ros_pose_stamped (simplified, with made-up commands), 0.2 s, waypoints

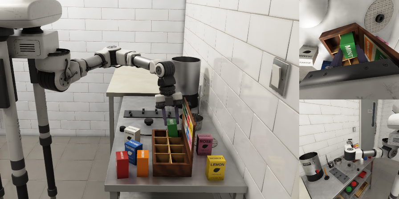R 718 -17 107, 15 -21 -97, 99 -1 15, 39. Base. Camera 590 -1136 607, 3 94 -34, 100 -2 2
pose: {position: {x: 0.7175, y: -0.0169, z: 0.1075}, orientation: {x: 0.712, y: 0.691, z: -0.019, w: 0.126}}
gripper: {position: 0.0389}
base: {forward: 0.0000, left: 0.0000, turn_left: 0.000}

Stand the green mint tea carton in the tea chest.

pose: {position: {x: 0.7188, y: -0.0169, z: 0.0872}, orientation: {x: 0.715, y: 0.688, z: -0.020, w: 0.125}}
gripper: {position: 0.0649}
base: {forward: 0.0005, left: -0.0002, turn_left: 0.000}
